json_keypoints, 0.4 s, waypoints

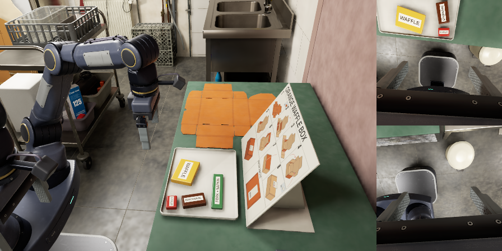R 364 -308 322, 0 0 -100, 0 -100 0, 110. L 512 27 282, 0 0 -100, 0 -100 0, 110. Base. Camera 692 -599 744, -10 81 -57, 99 9 -4
{"right": {"points": [364.3, -308.6, 442.5, 364.1, -243.2, 322.7, 364.1, -373.2, 322.3]}, "left": {"points": [512.6, 26.9, 402.2, 512.4, -37.7, 282.0, 512.5, 92.3, 282.4]}, "base": [0.0, 0.0, 0.000]}

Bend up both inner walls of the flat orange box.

{"right": {"points": [364.9, -306.7, 442.9, 364.8, -241.6, 322.9, 364.8, -371.6, 322.9]}, "left": {"points": [513.2, 28.7, 402.0, 513.2, -36.2, 282.0, 513.2, 93.8, 282.1]}, "base": [15.5, 51.0, -0.002]}
